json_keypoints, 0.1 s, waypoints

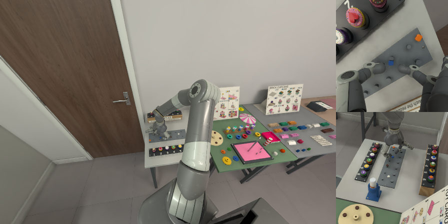R 549 -155 27, 4 1 -100, 89 44 4, 28, tips 0 -27 158, 30 125 157, 0 24 160, -30 125 157. Camera 11 111 825, 64 -41 -66, -54 -84 0
{"arm": {"points": [545.0, -156.8, 147.0, 527.8, -165.8, 26.1, 570.9, -144.3, 28.0], "thumb": [0.0, -27.1, 158.0], "index": [30.3, 124.5, 156.9], "middle": [0.0, 24.5, 160.1], "ring": [-30.3, 124.7, 156.9]}}

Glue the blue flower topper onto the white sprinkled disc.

{"arm": {"points": [544.6, -156.6, 134.8, 532.1, -163.6, 14.1, 566.8, -146.5, 15.7], "thumb": [0.0, -22.6, 158.0], "index": [30.3, 124.6, 156.9], "middle": [0.0, 20.0, 160.1], "ring": [-30.3, 124.6, 157.0]}}
